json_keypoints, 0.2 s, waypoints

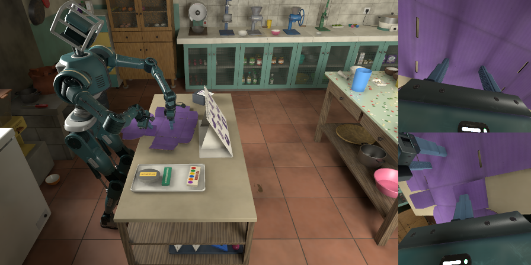R 367 -8 50, 27 46 -85, -11 -86 -50, 0. L 496 77 15, 1 0 -100, 0 -100 0, 70. Base. Camera 734 -1469 980, -3 83 -55, 100 3 -1
{"right": {"points": [334.7, -62.7, 151.2, 368.4, 1.0, 54.7, 366.2, -16.2, 44.7]}, "left": {"points": [494.2, 77.0, 135.0, 495.8, 32.0, 15.0, 496.0, 122.2, 15.1]}, "base": [0.0, 0.0, 0.000]}

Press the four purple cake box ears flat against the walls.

{"right": {"points": [336.4, -47.9, 136.7, 370.2, 15.1, 39.8, 367.9, -2.5, 29.7]}, "left": {"points": [493.9, 77.7, 132.3, 495.6, 33.0, 12.1, 495.8, 123.4, 12.5]}, "base": [0.1, -0.2, 0.000]}
